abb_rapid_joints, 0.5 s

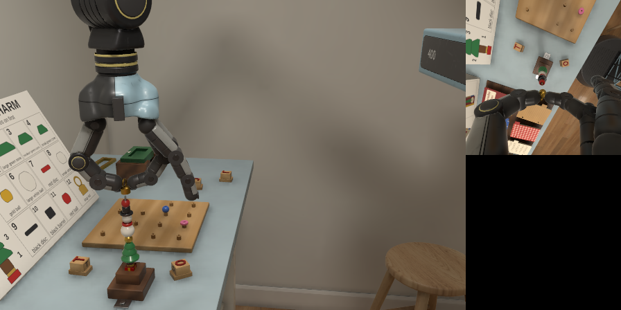R joints 22 53 42 109 -55 41 -140, 675 114 988, 0 0 -100, -97 -25 0, 6, tips 0 -17 158, 30 98 175, 0 12 160, -30 97 175. Torso joints 680. Base. Camera 482 778 1261, 4 -95 -31, -100 -4 0
MoveAbsJ [21.6,52.8,42.4,109.1,-54.5,41.2,-140.3], vmax, fine, tool0;
g_MoveTo 6.4;
Set_thumb [0.0,-17.3,158.2];
Set_index [30.3,97.8,175.2];
Set_middle [0.0,12.4,159.6];
Set_ring [-30.3,96.8,174.7];
Set_torso [679.5];
Set_base [0.0,0.0,0.0];

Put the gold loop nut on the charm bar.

MoveAbsJ [22.2,53.3,42.0,108.6,-54.8,41.0,-141.2], vmax, fine, tool0;
g_MoveTo 0.0;
Set_thumb [0.0,-14.0,156.9];
Set_index [30.3,98.4,174.4];
Set_middle [0.0,6.7,156.0];
